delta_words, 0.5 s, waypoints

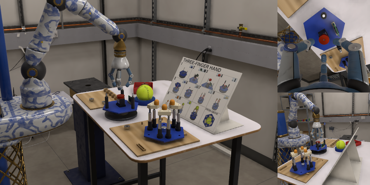R -98 487 1614, -2 100 0, 83 1 -56, 57, tips 0 -37 146, 32 18 147, -32 18 146. Base. Camera 650, 0 31 95, 100 1 0

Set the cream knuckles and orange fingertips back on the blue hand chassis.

R right 36 up 6 near 45 tipaway 0 open 25t500485500i512507500m488507500 B500500500
